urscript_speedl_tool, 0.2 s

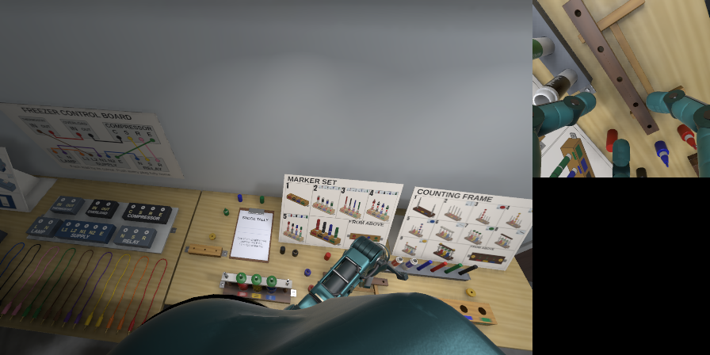R 316 817 241, -1 100 -1, -92 -1 -39, 56, tips 0 -36 152, 31 18 153, -31 18 153. Base. Head -35 52. Camera 1706, 0 79 62, 100 0 0

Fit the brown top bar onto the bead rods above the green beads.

speedl(in_tool([0.015, -0.050, 0.075, 0.02, 0.00, -0.07]), a=5)
rq_move(158)
set_thumb([0.000, 0.000, 0.000])
set_index([0.000, 0.000, 0.000])
set_middle([0.000, 0.000, 0.000])
set_base([0.000, 0.000, 0.00])
set_head([0.00, 0.00])
